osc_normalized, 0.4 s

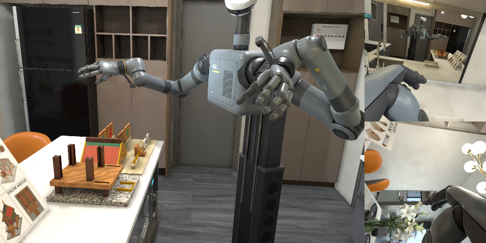R 625 -335 1320, 77 -47 -43, 63 65 42, 96, tips 17 -13 122, 29 106 123, 6 107 125, -13 40 67. L 330 492 1362, 75 -3 -66, -15 -98 -13, 96, tips 17 13 122, 29 -106 123, 6 -107 125, -18 -107 121. Base. Camera 733 1045 1493, -37 -89 -27, -93 37 3

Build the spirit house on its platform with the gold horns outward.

[-0.459, -0.691, -0.440, 0.484, 0.441, -0.744, -1.00, 0.000, 0.000, 0.000, 0.000, 0.000, 0.000, 0.000, 0.000, 0.000, 0.000, 0.000, 0.000, 0.000, 0.000, 0.000, 0.000, 0.000, 0.000, -1.00, 0.000, 0.000, 0.000, 0.000, 0.000, 0.000, 0.000, 0.000, 0.000, 0.000, 0.000, 0.000, 0.000, 0.000, 0.000]
